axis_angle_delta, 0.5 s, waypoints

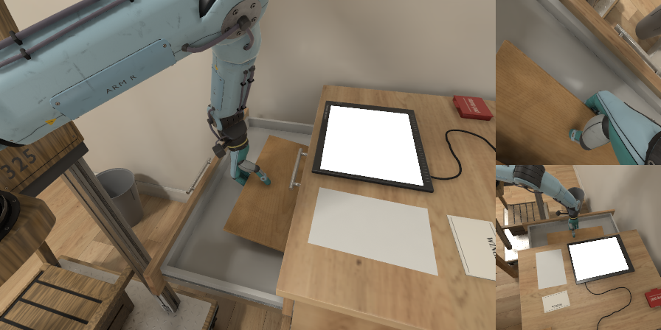R 521 411 703, 80 1 -59, -59 -2 -80, 15, tips 14 30 124, 19 61 125, 3 60 125, -14 60 122, -27 63 110. Camera 672 -172 1290, -24 72 -65, 96 29 -3

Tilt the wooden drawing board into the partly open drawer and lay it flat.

position: -2.4 0.1 -1.1; rotation: 0.01 1.00 0.00 13.6; gripper: 2.9; thumb: 0.2 -0.6 -0.1; index: 0.2 0.9 -0.1; middle: 0.0 0.8 0.0; ring: 0.1 0.9 -0.1; little: 0.1 1.1 -0.2
